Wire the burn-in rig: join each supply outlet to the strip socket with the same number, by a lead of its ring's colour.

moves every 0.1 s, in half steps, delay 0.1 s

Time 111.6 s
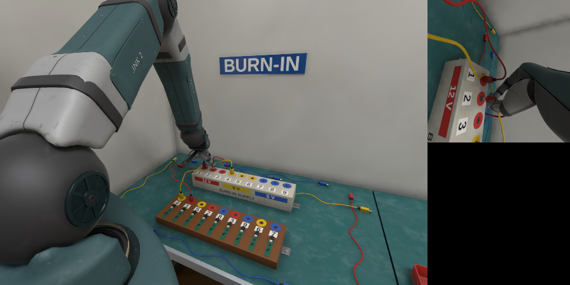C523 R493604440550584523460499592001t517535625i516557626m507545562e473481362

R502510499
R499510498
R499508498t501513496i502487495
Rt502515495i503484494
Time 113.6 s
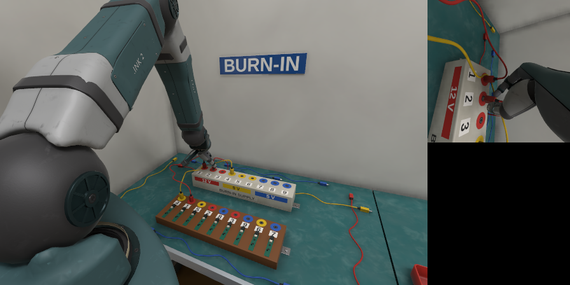C523 R494603441547587518464500593009t515530624i516564625m507544566e473480361

Rm500500504
R500496500
Ri500499500m500500502
hold
Rm500500502
R502500499m499500502
Rt500504500i501494500m499500503
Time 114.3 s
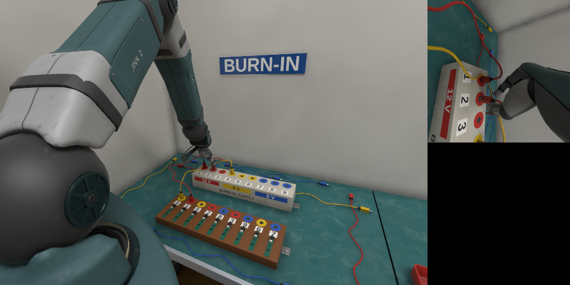C523 R494602441545588517466500594009t515530624i515564626m507543572e473479360

R503500500
Ri501494500
R502500499498500501500t499504500i500494500
Rt500503500i500494500
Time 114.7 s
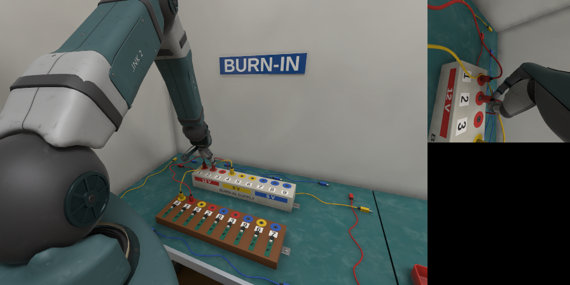C523 R494602441545588516466500594001t515534624i516557626m506543574e473479360

Rt500504500i500499499
Rt500502500
Rt500505498i501491497
Ri501490498m500500498
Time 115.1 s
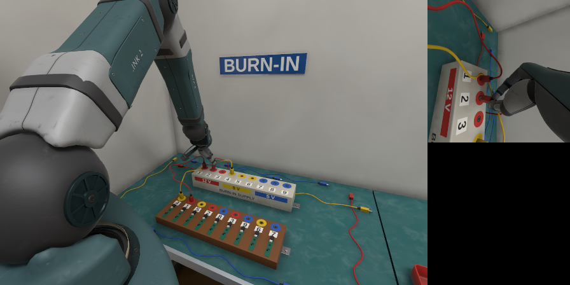C523 R494602440545588516466500594000t515537624i516555625m506543574e473479360

Rt501505498i502490498m501500497
Rt501507498i502490497m501500497
Rt501509497i502490496m500500497
R500502500500500500500t501510497i502489496m500500497
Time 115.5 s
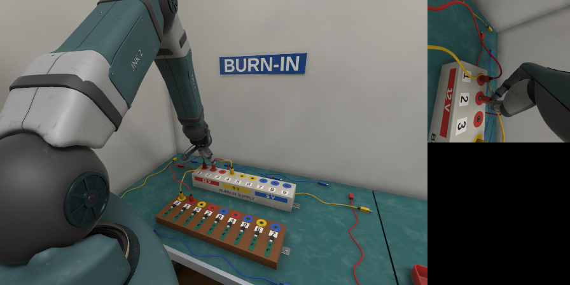C523 R494601441545588516466500594000t516536624i517552626m507544570e473479360

Rt501511497i502488496m500500497
R497502502t501512496i502487495m500500497
R494504505t501513496i502486495m500500497
R495506504t501515495i501485494
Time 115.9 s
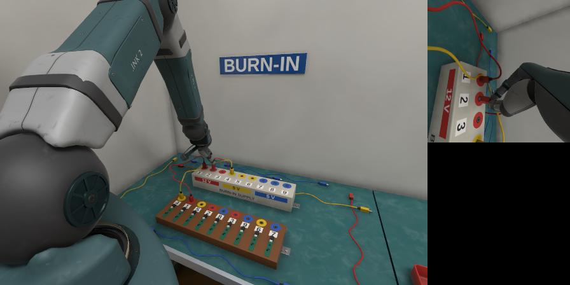C523 R493601441545588516466500594000t516536624i519550625m506544566e473479360

R498508501t501516495m500501498
hold
R502508499t501507499i499494498
Rt501506499i499496498m500500502
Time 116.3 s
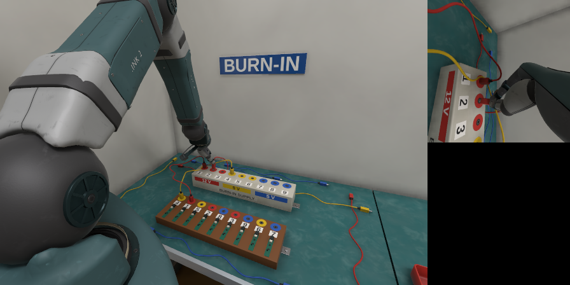C523 R493602441544588517466500594000t513539624i518546624m506545565e473479361

Rm500499503
Rt503508498
R502508499500500500500m500500502
R502510499
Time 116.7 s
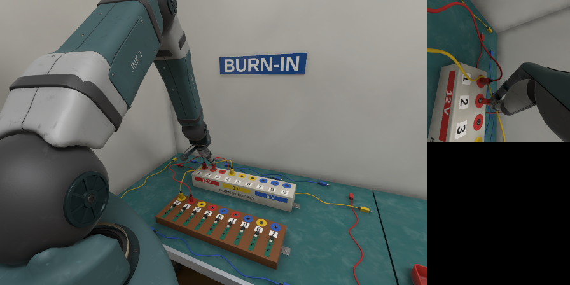C523 R493602441545588517466500594000t512537625i518545624m506544568e473479361

R500514497m500500501
R500516497
R500518497
R502522496
